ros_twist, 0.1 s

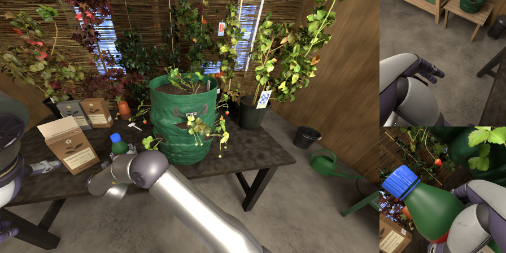R 659 106 140, 89 43 -16, 43 -90 -1, 54, tips 17 19 136, 26 90 137, 6 88 138, -16 93 134. L 317 214 390, 63 -2 -77, 48 -77 41, 106, tips 17 12 136, 28 -115 137, 5 -116 138, -18 -116 134. Camera 50 -36 660, 74 -33 -59, -41 -91 0

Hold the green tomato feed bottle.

right_twist: {linear: {x: -0.001, y: 0.000, z: 0.036}, angular: {x: 0.00, y: 0.00, z: 0.00}}
right_gripper: {position: 0.039}
right_thumb: {thumb_x: 0.000, thumb_y: 0.000, thumb_z: 0.000}
right_index: {index_x: 0.000, index_y: 0.000, index_z: 0.000}
right_middle: {middle_x: 0.000, middle_y: 0.000, middle_z: 0.000}
right_ring: {ring_x: 0.000, ring_y: 0.000, ring_z: 0.000}
left_twist: {linear: {x: 0.000, y: 0.000, z: 0.000}, angular: {x: 0.00, y: 0.00, z: 0.00}}
left_gripper: {position: 0.106}
left_thumb: {thumb_x: 0.000, thumb_y: 0.000, thumb_z: 0.000}
left_index: {index_x: 0.000, index_y: 0.000, index_z: 0.000}
left_middle: {middle_x: 0.000, middle_y: 0.000, middle_z: 0.000}
left_ring: {ring_x: 0.000, ring_y: 0.000, ring_z: 0.000}
